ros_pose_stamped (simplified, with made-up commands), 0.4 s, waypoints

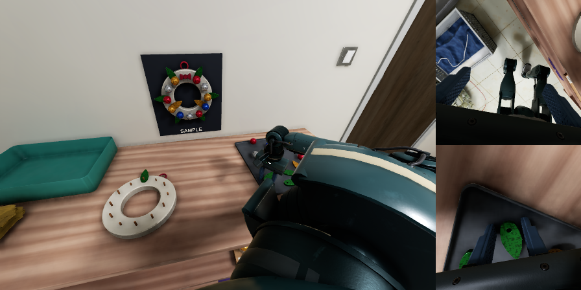R 221 -543 17, 0 0 -100, 100 1 0, 39. L 362 206 346, 0 0 -100, 0 -100 0, 110. Base. Head -50 35. Camera 86 -67 507, 53 -63 -57, -77 -64 0
right_pose: {position: {x: 0.2206, y: -0.5428, z: 0.0173}, orientation: {x: 0.704, y: 0.710, z: -0.002, w: 0.000}}
right_gripper: {position: 0.0388}
left_pose: {position: {x: 0.3620, y: 0.2063, z: 0.3463}, orientation: {x: 1.000, y: 0.000, z: 0.000, w: 0.001}}
left_gripper: {position: 0.1100}
base: {forward: 0.0000, left: 0.0000, turn_left: 0.000}
head: {pan: -0.874, tilt: 0.612}

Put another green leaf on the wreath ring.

right_pose: {position: {x: 0.2209, y: -0.5429, z: 0.0160}, orientation: {x: 0.701, y: 0.713, z: -0.002, w: 0.001}}
right_gripper: {position: 0.0258}
left_pose: {position: {x: 0.3620, y: 0.2062, z: 0.3463}, orientation: {x: 1.000, y: 0.000, z: 0.000, w: 0.000}}
base: {forward: -0.0001, left: 0.0000, turn_left: 0.000}
